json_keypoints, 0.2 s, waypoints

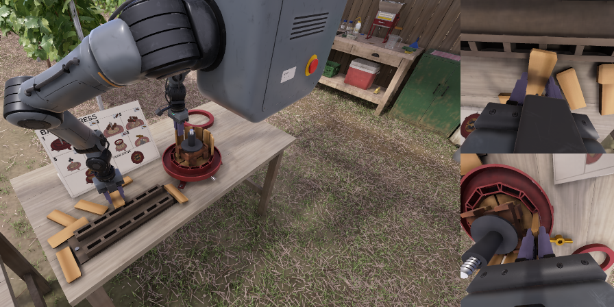R 470 -85 944, -1 -1 -100, 100 -1 0, 11. L 410 290 819, -2 -5 -100, 16 98 -5, 39. Base. Camera -317 477 1610, 49 -60 -63, -73 -68 8
{"right": {"points": [470.5, -84.0, 1064.0, 454.4, -84.8, 944.1, 485.3, -85.1, 943.9]}, "left": {"points": [413.2, 295.4, 938.7, 415.3, 318.5, 817.3, 405.6, 260.6, 820.4]}, "base": [0.0, 0.0, 0.000]}

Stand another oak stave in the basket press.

{"right": {"points": [470.1, -84.1, 1063.0, 447.7, -84.8, 943.1, 491.6, -85.2, 942.9]}, "left": {"points": [413.1, 295.5, 938.7, 412.0, 299.6, 818.4, 408.7, 279.9, 819.4]}}
